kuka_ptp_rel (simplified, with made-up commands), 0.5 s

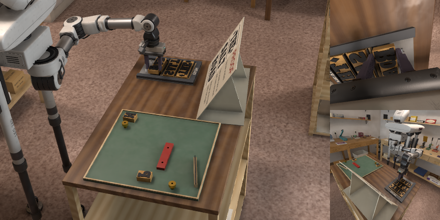R joints -101 93 80 104 85 98 87, 562 371 50, 1 0 -100, -100 1 -1, 49. Torso joints 612. Base. Camera 1181 -1363 1226, -25 75 -61, 96 28 -5

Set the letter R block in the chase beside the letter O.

PTP_REL {A1 -0.19, A2 -0.89, A3 1.18, A4 0.48, A5 1.12, A6 -0.95, A7 -0.09}
GRIP(39.9)
